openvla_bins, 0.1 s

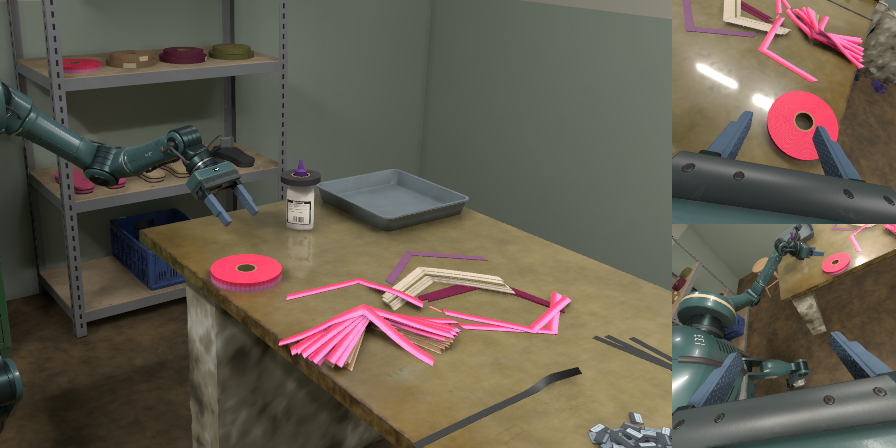R -811 -209 1309, 52 30 80, 59 54 -59, 110. L -207 -20 1702, 61 77 -19, -58 27 -77, 76. Camera 705, 3 -93 -36

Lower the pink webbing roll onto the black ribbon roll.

128 128 128 128 128 128 255 124 138 115 128 132 131 175
